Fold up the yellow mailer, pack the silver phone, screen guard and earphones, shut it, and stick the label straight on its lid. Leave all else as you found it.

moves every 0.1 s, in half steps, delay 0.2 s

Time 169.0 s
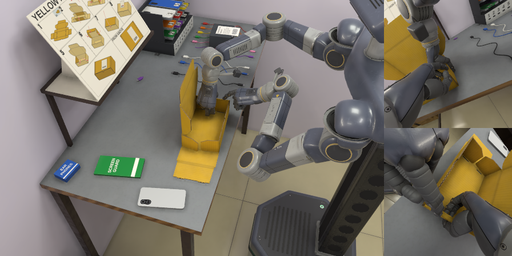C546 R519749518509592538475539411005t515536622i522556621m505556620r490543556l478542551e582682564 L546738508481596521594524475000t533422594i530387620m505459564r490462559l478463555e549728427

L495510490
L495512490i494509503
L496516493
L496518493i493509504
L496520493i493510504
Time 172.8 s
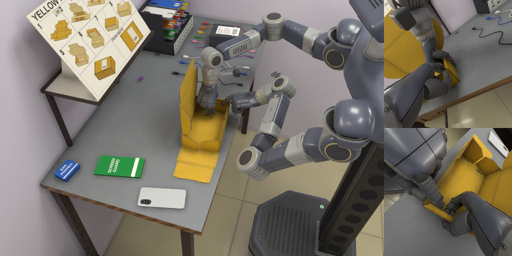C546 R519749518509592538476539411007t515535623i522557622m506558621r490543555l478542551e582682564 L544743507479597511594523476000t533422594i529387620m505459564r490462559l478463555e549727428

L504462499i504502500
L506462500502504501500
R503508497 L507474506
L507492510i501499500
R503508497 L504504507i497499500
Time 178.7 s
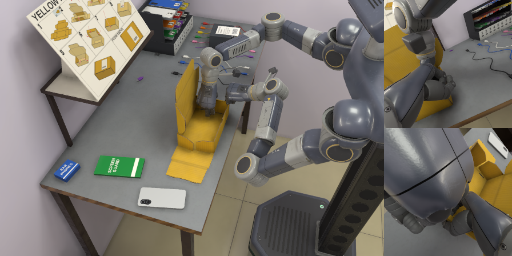C546 R519748517510592538476539411007t515536623i522558623m506558621r490543555l478542551e581682564 L538735517480591537589532469000t535435602i520458563m506460564r490462559l478462555e547728421

L500514500
L501512498
L501510498
L500510500
L500510500
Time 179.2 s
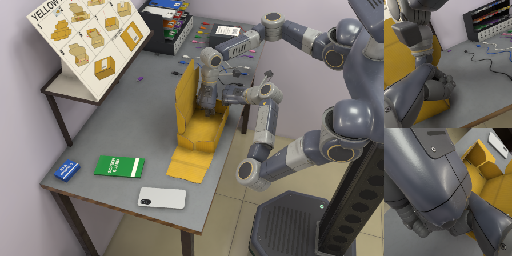C546 R519748517510592538476539411007t515536623i522558623m506558621r490543555l478542551e581682564 L535739519482590541589533468000t535435602i520458563m506460564r490462559l478462555e548730418

L500508500
L501508498
hold
hold
L500510500502500494500
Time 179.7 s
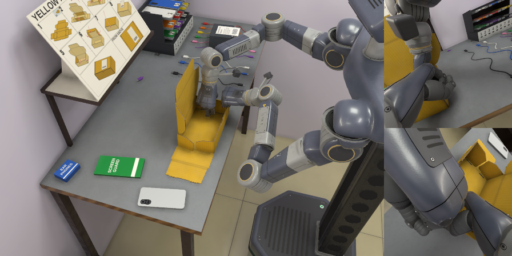C546 R519748517510592538476539411007t515536623i522558623m506558621r490543555l478542551e581682564 L535740519481589541589533468000t535435602i520458563m506459563r490462559l478462555e549730417

L500514500503500490500m500501502
L498518499503500490500
L498522499502500492500
L498524499m499501504
L498528499499500496500
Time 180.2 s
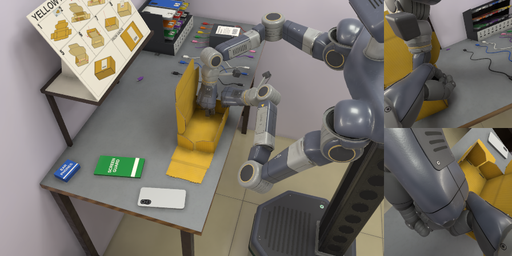C546 R519748517510592538476539411007t515536623i522558623m506558621r490543555l478542551e581682564 L535740519486589543590530469000t535435602i520458563m506460562r490462558l478462555e549731417

L496532499
L497534497m500501505
hold
hold
R502504501502504499500t500503499i500499500m500499500 Lm500501506r500500502
R502500501502508499500t500501500i500500501m500500501e498492499
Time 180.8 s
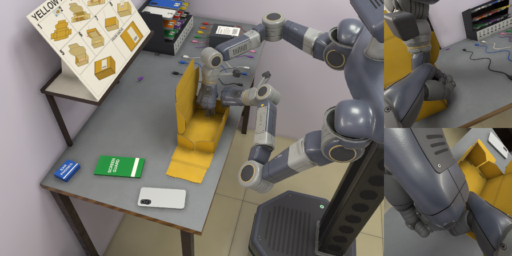C546 R519748517510592538476539411007t515536623i522558623m506558621r490543555l478542551e581682564 L535741519486590542590529468000t535435602i520458563m506460561r490462557l478462554e549731417

R500496500502510499500t500499500i500501500m500501500 Lm499500507
R499492498502510499500
Ri500499499 Lr500501503
Rt500501500 Lm500500507
R498498499500500500500m500499500 Lm500500508
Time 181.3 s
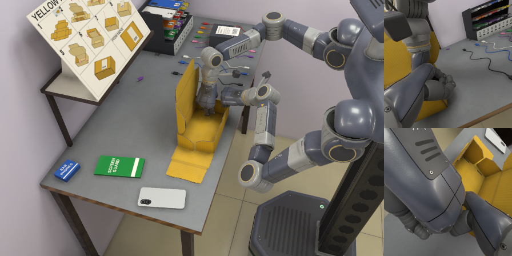C546 R519747517513592538470540413011t515534623i522560624m506560622r490543555l478542551e581681563 L535741519486590542590530468000t535435602i520458563m505460562r490462558l478462555e549731417

hold
Rt501497501i501506502m500505503r501497511l501497509
Rt502510497i501500500m500500501r501497509l501498508
Rt503523491i500493498m500493498r500499505l501499504
Rt504532485i498486495m499485493r500500497l501501498 Lm499500508
